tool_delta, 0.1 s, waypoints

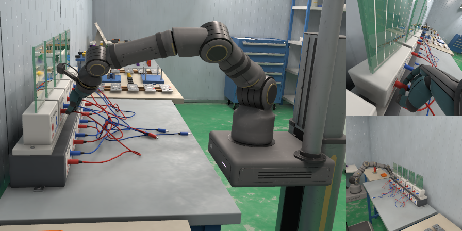R -298 314 1116, -44 89 -14, -9 11 99, 1, tips 14 28 90, 16 47 91, 6 38 53. Base. Camera 439, 1 26 97, 100 -5 0

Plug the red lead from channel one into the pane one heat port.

R505499502502500500499t504518490i504483488m500500499 B500500500
